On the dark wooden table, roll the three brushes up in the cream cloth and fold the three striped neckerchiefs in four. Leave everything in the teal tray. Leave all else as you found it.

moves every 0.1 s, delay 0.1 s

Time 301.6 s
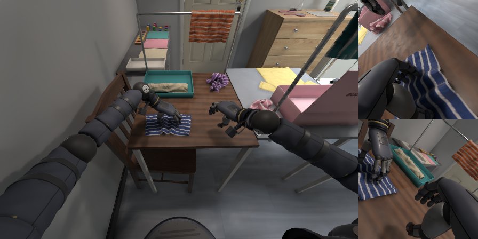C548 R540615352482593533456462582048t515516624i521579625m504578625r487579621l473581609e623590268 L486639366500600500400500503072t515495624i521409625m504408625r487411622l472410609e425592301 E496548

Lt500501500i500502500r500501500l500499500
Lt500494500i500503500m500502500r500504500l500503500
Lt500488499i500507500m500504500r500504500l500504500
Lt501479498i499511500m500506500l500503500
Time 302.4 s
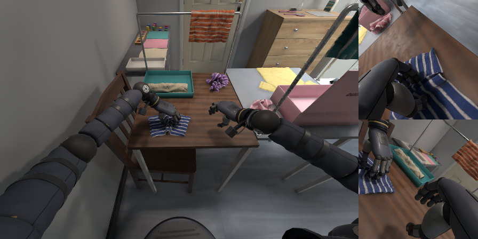C548 R540615352482593533456462582048t515516624i521579625m504578625r487579621l473581609e623590268 L486639366500600500400500503030t516468622i521426625m504420625r487420622l473420610e425592301 E496548

Lt499504501i500502500m500504500r500507500l500506500
Lt499504501r500505500l500504500
Lm500502500r500504500l500504500
Lt500503501
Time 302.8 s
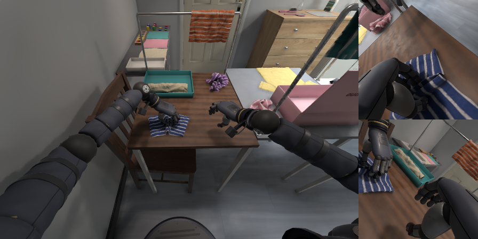C548 R540615352482593533456462582048t515516624i521579625m504578625r487579621l473581609e623590268 L486639366500600500400500503031t515472623i521428625m504425625r487429622l473427609e425592301 E496548

Li500500501m500501501
Lt500502501i500499501
hold
Li501500500m500501500r500501500l500501500
Lt500502500i500499500m500499500r500499500l500499501
Lt500509500i500493500m500494500r500491500l500494501
Lt500515500i500487500m500489500r500487500l500485501
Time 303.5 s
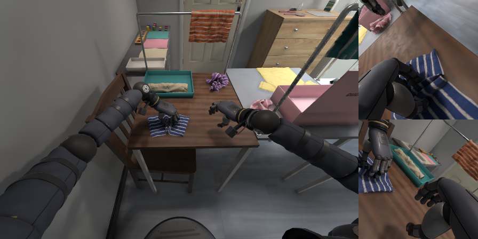C548 R540615352482593533456462582048t515516624i521579625m504578625r487579621l473581609e623590268 L486639366500600500400500503034t515476624i521428625m504426625r487431622l473429610e425592301 E496548

Lt500515500i500486500m500489500r500487500l500484499
Li500489500m500491500r500489500
Li500492500m500493500
Ll499496499
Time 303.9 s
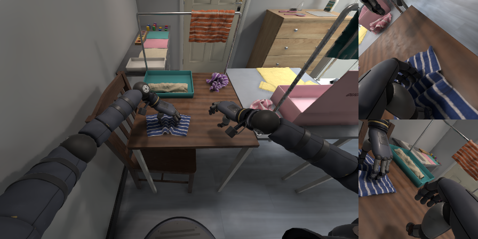C548 R540615352482593533456462582048t515516624i521579625m504578625r487579621l473581609e623590268 L486639366500600500400500503063t515492624i521414625m504414625r487415622l473415610e425592301 E496548

Lr500499500l499499499
Lt500502500m500496500r500498500l499495499
Li500501500
Lt500504500i500499500m500494500r500496500l500495498
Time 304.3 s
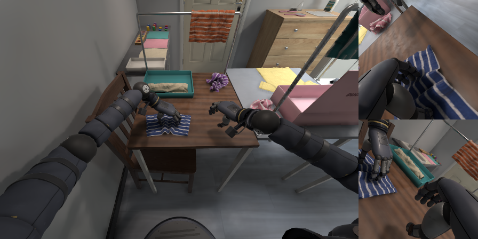C548 R540615352482593533456462582048t515516624i521579625m504578625r487579621l473581609e623590268 L486639366500600500400500503067t515493624i521410625m504411625r487413622l473413609e425592301 E496548

Ll500497499
Lm501496501
Li500499500
Lt500503500i500497500m501497501r500497500l500498499
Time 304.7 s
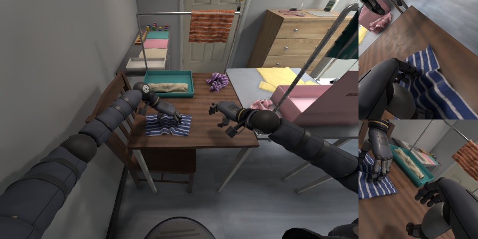C548 R540615352482593533456462582048t515516624i521579625m504578625r487579621l473581609e623590268 L486639366500600500400500503074t515497624i521409625m504406625r487409622l472407608e425592301 E496548

Lt500502500i500499500m500498500r500499500l500499500
Lt500504500i500497500m500495500r500496500l500497499
hold
hold
Lt500501500i500499500m499498500l500499500
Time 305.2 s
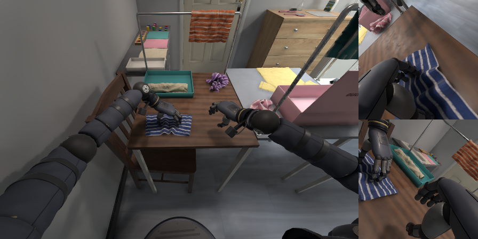C548 R540615352482593533456462582048t515516624i521579625m504578625r487579621l473581609e623590268 L486639366500600500400500503082t515501624i521406626m504402625r487405622l472404607e425592301 E496548

Lt500503500i500497500m499497500r500497500l500498499
Lt500501500i500498500m499499500r500499500l500499500
Lt500504500i500496500m500496500r500496500l500496498
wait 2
Li500499500m500498500
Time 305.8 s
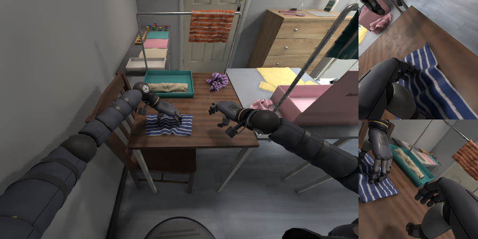C548 R540615352482593533456462582048t515516624i521579625m504578625r487579621l473581609e623590268 L486639366500600500400500503091t515506624i521401626m504398625r487400622l473400605e425592301 E496548

Lt500502500i500498500m500497500r500497500l499498499
Lt500501500i500499500m500498500r500499500l499499500
Lt500504499i500497499m500495500r500496500l500497499
hold
Lt500502500
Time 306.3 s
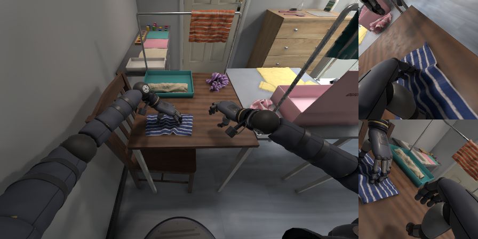C548 R540615352482593533456462582048t515516624i521579625m504578625r487579621l473581609e623590268 L486639366500600500400500503095t515508624i521399625m504396625r487398622l472399604e425592301 E496548

Li500499500
Lm500500501
Lm500501500
Lt501502499i500499499m500499500r500498499l500499499
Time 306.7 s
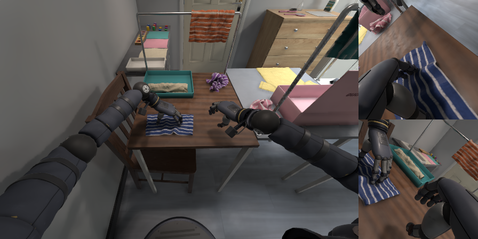C548 R540615352482593533456462582048t515516624i521579625m504578625r487579621l473581609e623590268 L486639366500600500400500503096t515510624i521396625m504393625r487396622l472397603e425592301 E496548

Li500498500m500499500
hold
Lt500501500l500501501
hold
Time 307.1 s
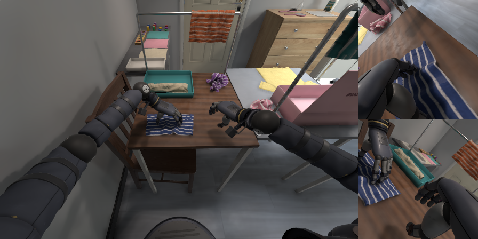C548 R540615352482593533456462582048t515516624i521579625m504578625r487579621l473581609e623590268 L486639366500600500400500503096t515512623i521394624m504393625r487394621l472396602e425592301 E496548

Lm500501500l500501501
Ll499499499
hold
Lm500501500
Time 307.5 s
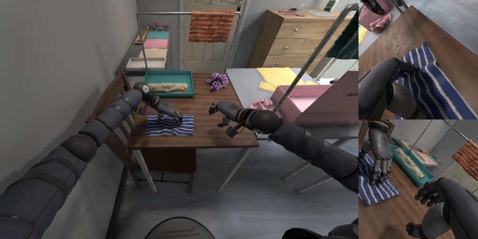C548 R540615352482593533456462582048t515516624i521579625m504578625r487579621l473581609e623590268 L486639366500600500400500503096t515512623i521394624m504393625r487394621l472397603e425592301 E496548

hold
Lm500502500
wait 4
R496500508498496499500 L500496499t500499501i500501501m500503501r500501500l500498499
R492500515497491499500t500499500m500501500 L500493498t499500500i500504501m500502501r500503500l500499500
R490500519498489499500 L500491499t500498501i500502501m500502500r500502500l500499499
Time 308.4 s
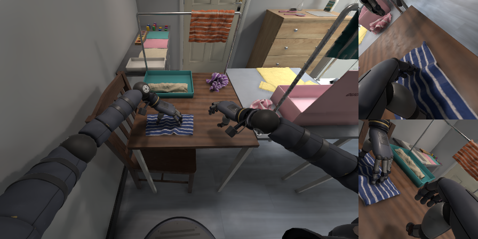C548 R539615353482593532454464581048t515516624i521579625m504578625r487579621l473581609e622590270 L486638365500600500400500503096t515512623i521394624m504395625r487394621l472399604e425592301 E496548

R490500518498489498500i500501500r500501500l500501500 L499491499t500497501i500501501m500502500r500502500
R490499518498489498500 L500491498t500492502i500499500m500501500r500504500l500503501
R490499518498489498500 L500492497t500496501m500503500l500499500e495495501
R486501517497488497500 L501494495500499500500t500493502i500503501m500501500l500502502
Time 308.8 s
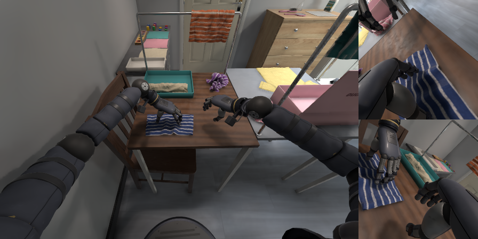C548 R535615361480595525440468574049t514515624i521579625m504579625r487580621l473582609e618588278 L486634365500600500400500503095t515508624i521398625m504397626r487398621l472399603e424592301 E496548

R482503516497486496500t501499500m500501500 L501497492t500482502i499510502m500505500r500503500l500503502
R479504516497485495500 L500500490t500498500i500503500r500504500l500502501
R479504516497485495500 L501500490500499500500t500503498i500504499m500504500r500506500l500502501
R479504515498485496500 L501499491t500507498i500498499m500504500r500505500l500504502
